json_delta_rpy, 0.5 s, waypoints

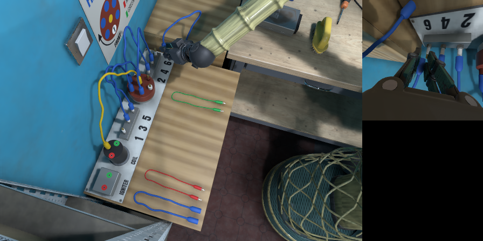R 958 -390 119, 60 -46 -65, 61 79 0, 17. Camera 827 220 953, 4 -36 -93, -99 -15 2

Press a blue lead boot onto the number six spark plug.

{"arm": {"position": {"x": 41.7, "y": -7.0, "z": -2.5}, "rotation": {"roll": 2.0, "pitch": 2.9, "yaw": 0.0}, "grip": 0.00}}
